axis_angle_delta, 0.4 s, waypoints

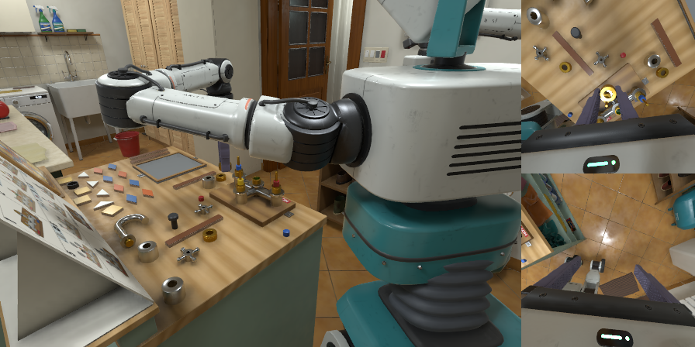R 384 -216 260, 0 0 -100, 0 -100 0, 128. L 425 353 145, 0 1 -100, 100 6 0, 36. Base. Camera -369 389 481, 89 -16 -42, -18 -98 -2

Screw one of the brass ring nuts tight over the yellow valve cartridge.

right position: 0.0 0.0 0.0; rotation: 0.86 -0.50 -0.09 0.1
left position: -0.8 -4.1 1.0; rotation: -0.06 0.00 1.00 6.4; gripper: 2.5
base: 0.0 0.0 0.0
